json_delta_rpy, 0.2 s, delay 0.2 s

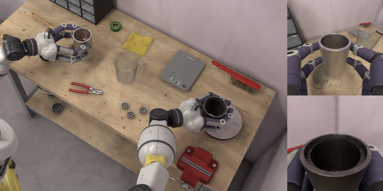R 1099 12 152, 97 -21 -15, -21 -98 1, 13, tips 29 -20 231, 29 19 226, -29 20 229, -29 -17 230. L 655 670 138, 95 -6 -30, -6 -100 0, 86, tips 29 54 234, 29 -58 234, -29 -58 234, -29 54 234. Camera 329 -467 1636, 27 42 -87, 89 -46 5

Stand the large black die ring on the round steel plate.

{"right": {"position": {"x": 28.7, "y": 1.0, "z": -7.0}, "rotation": {"roll": -0.1, "pitch": -0.6, "yaw": -0.1}, "grip": 0.00}, "left": {"position": {"x": -0.3, "y": 1.2, "z": 29.9}, "grip": 0.35}}
